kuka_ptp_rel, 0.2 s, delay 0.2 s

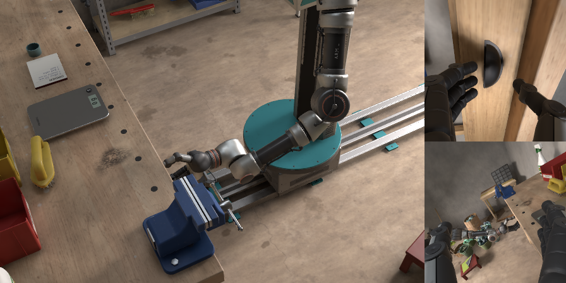R joints 51 29 -20 95 112 -69 73, 657 -112 417, 10 99 -7, 91 -12 -40, 126, tips 0 -75 145, 23 74 147, 0 74 147, -23 74 147. L joints 15 31 -27 63 -130 -31 -11, 707 364 44, 99 0 14, -14 0 99, 52, tips 0 36 145, 23 -34 147, 0 -34 147, -23 -34 147. Torso joints 655. Base. Camera 955 1357 1255, -26 -63 -73, -89 45 -6

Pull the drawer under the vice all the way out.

R: PTP_REL {A1 0.01, A2 -0.02, A3 0.00, A4 -0.08, A5 0.01, A6 -0.03, A7 -0.04}
L: PTP_REL {A1 2.44, A2 -0.56, A3 -1.12, A4 -2.84, A5 -0.92, A6 -0.19, A7 1.54}
L: GRIP(28.2)
L: SET_thumb({thumb_x 0.0, thumb_y -8.4, thumb_z 0.0})
L: SET_index({index_x 0.0, index_y 8.5, index_z 0.0})
L: SET_middle({middle_x 0.0, middle_y 8.5, middle_z 0.0})
L: SET_ring({ring_x 0.0, ring_y 8.5, ring_z 0.0})
